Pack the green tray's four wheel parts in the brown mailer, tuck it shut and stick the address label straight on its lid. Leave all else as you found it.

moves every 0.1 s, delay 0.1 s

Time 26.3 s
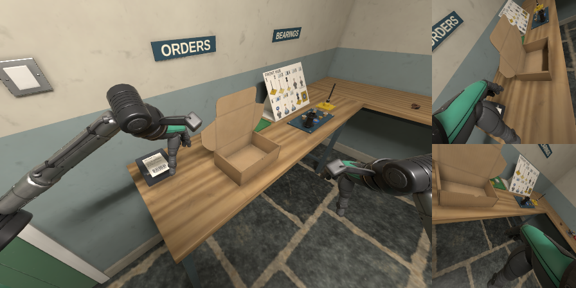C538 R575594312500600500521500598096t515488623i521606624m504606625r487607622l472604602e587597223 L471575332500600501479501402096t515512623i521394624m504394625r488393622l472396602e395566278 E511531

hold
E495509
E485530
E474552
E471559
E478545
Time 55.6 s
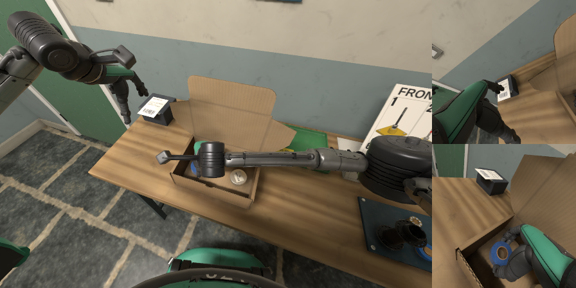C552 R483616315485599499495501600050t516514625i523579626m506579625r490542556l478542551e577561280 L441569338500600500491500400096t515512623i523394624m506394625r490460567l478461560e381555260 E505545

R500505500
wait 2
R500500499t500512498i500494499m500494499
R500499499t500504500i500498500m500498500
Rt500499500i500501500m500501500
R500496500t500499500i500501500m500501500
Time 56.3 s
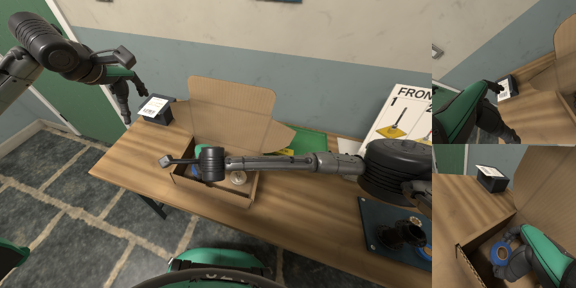C552 R483617315485599499495500600051t515513624i524579626m506579625r490542556l478542551e576561280 L441569338500600500491500400096t515512623i523394624m506394625r490460567l478461560e381555260 E505545

R500488500t500499500i500502500m500502500
R500478500t500498500i500502500m500502500
R501468500501500500500t500495500i500506500m500505500r500499501l500499501
R502460499502498499500m500505500r500497503l500500503e504482507
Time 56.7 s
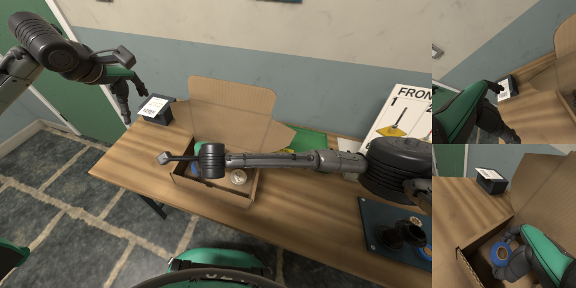C552 R483611315485599499495500600056t515511624i524581626m506582625r490542556l478542551e577558281 L441569338500600500491500400096t515512623i523394624m506394625r490460567l478461560e381555260 E505545

R503452497503496498500r500499506l500499504e505477508
R505447495504494497500t500499500r500499505l501497504e506474507
R508446492505492496500l501498505e509473505
R511446491507490495500r500500502e511471504
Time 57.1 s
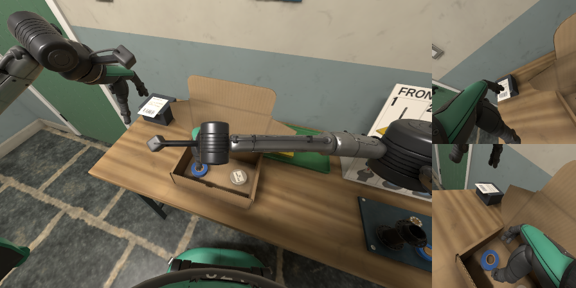C552 R485592314488599503489495599064t515507624i524586626m506586625r490540562l478539556e580548283 L441569338500600500491500400096t515512623i523394624m506394625r490460567l478461560e381555260 E505545

R513445489508489494500t500501500r500500502e512470502
R514445488509488493500r500500502l500500502e513470500
R514445488509487493500r500500502e513469498
R515446489509487493500e516470495
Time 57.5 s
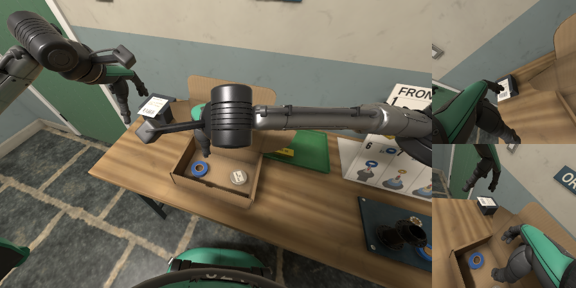C552 R490570309495599514472486595064t515507624i524586626m506586625r490540565l478539559e586536283 L441569338500600500491500400096t515512623i523394624m506394625r490460567l478461560e381555260 E505545

R517448493508487493500
R519452499507486493500
R523459508504486493500
R527463517502486493500
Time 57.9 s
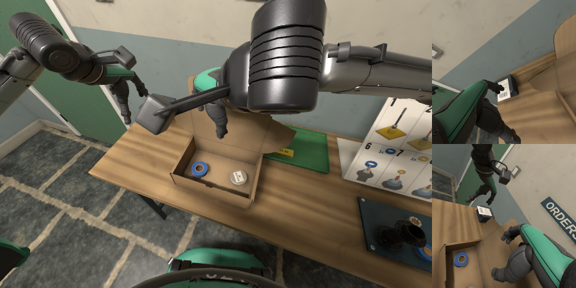C552 R498550308502597524453479586064t515507624i524586626m506586625r490540566l478539560e594527279 L441569338500600500491500400096t515512623i523394624m506394625r490460567l478461560e381555261 E505545

R531469526500487494500
R534474533499487494500
R536480537499487493500
R535485537499486493500
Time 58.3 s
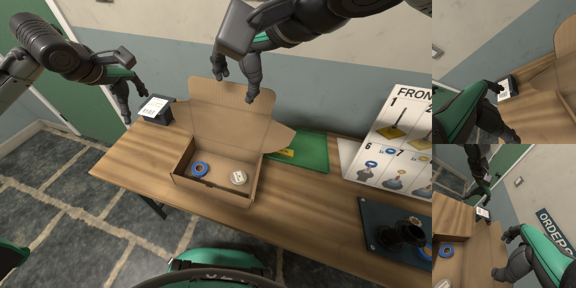C552 R511538319506597524436486576064t515507624i524586626m506586625r490540566l478539560e602525272 L441569338500600500491500400096t515512623i523394624m506394625r490460567l478461560e381555260 E505545

R532496535499488494500
R529507533499489495500
R525521530500490496500
R523532528500492496500e507513493
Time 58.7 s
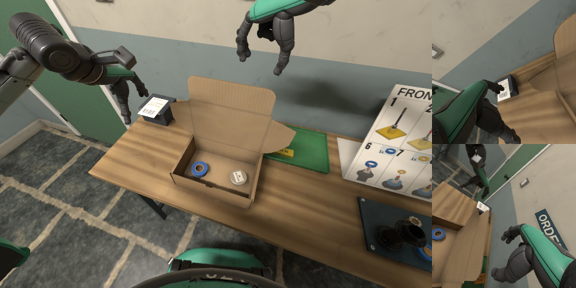C552 R523537332510597523423493564064t515507624i524586626m506586625r490540566l478539560e605528269 L441569338500600500491500400096t515512623i523394624m506394625r490460567l478461560e381555260 E505545

R520542525501493497500e507515492
R518547524501493498500e506517493
R517550523501493498500
R518550523501494498500
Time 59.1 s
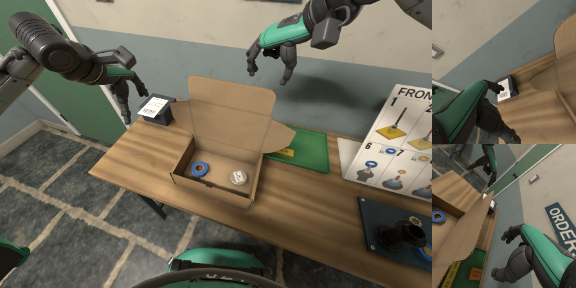C552 R531554343511596524416496555064t515507624i524586626m506586625r490540566l478539560e607535266 L441569338500600501491500400096t515512623i523394624m506394625r490460567l478461560e381555261 E505545

R518549523502494498500
R518550523502494498500
R517550523501493498500
R517549523501493498500
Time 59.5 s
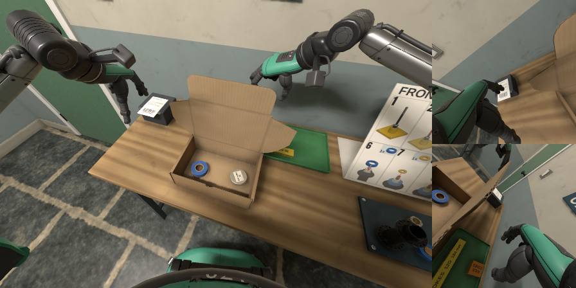C552 R538574352511596527412497547064t515507624i524586626m506586625r490540566l478539560e606542266 L441568338500600501491501400096t515512623i523394624m506394625r490460567l478461560e381555261 E505545

R516549522501494498500
R515547520501495498500e490513505
R512543515501496498500
R509537512502497498500
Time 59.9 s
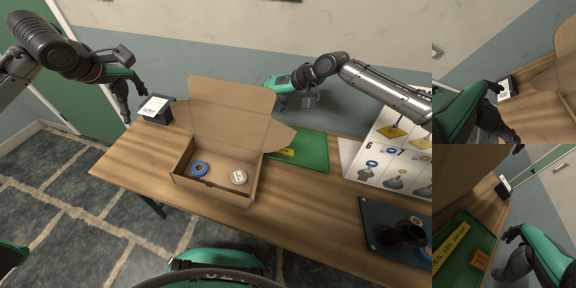C552 R545594361511596527408499539064t515507624i524586626m506586625r490540566l478539560e602549268 L441569338500600500491500400096t515512623i523394624m506394625r490460567l478461560e381555260 E505545

R506531507501498499500
R503523504
R501513501500499500500
hold
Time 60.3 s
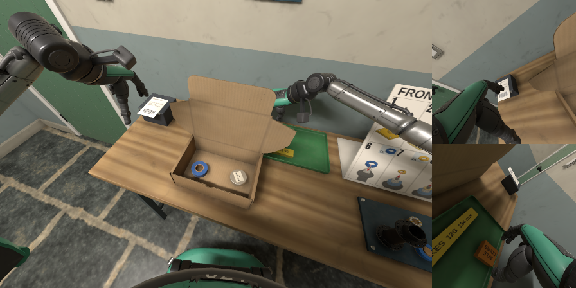C552 R547606364511595529407500537064t515507624i524586626m506586625r490540566l478539560e600553269 L441569338500600500491500400096t515512623i523394624m506394625r490460567l478461560e381555260 E505545

hold
hold
hold
R499506499500499500500t500504500i500496500m500496500
R498512499i500498500m500498500l501500499
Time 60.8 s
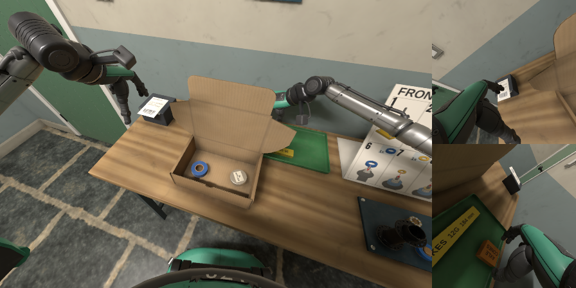C552 R547607364511595529407500536063t515508624i524586626m506586625r490540566l478539560e600553269 L441569338500600500491500400096t515512623i523394624m506394625r490460567l478461560e381555260 E505545

R498517499500499500500t500501500m500498500l501500500
R499518499500499500500t500502500i500499500m500498500
R499517499t500508500i500496500m500496500r500500499l500500499
R500514499t500502500i500499500m500499500r500500501l500500499
